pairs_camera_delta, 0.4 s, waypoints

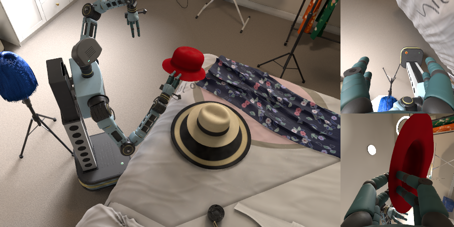R 40 -229 1752, 48 -87 12, 13 20 97, 0, tips 19 -8 131, 19 4 128, -19 3 129, -19 -9 131. L -237 -546 1901, -4 60 80, 32 77 -56, 112, tips 19 66 131, 19 -66 131, -19 -66 131, -19 66 131. Camera 2389, 4 -60 -80

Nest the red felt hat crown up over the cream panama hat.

R: position x=+28 y=+71 z=-75 rotation rx=+0.2 ry=+5.8 rz=+6.6 thumb thumb_x=+0 thumb_y=+21 thumb_z=-12 index index_x=+0 index_y=-26 index_z=-18 middle middle_x=+0 middle_y=-23 middle_z=-15 ring ring_x=+0 ring_y=+29 ring_z=-19 | L: position x=+0 y=+0 z=+0
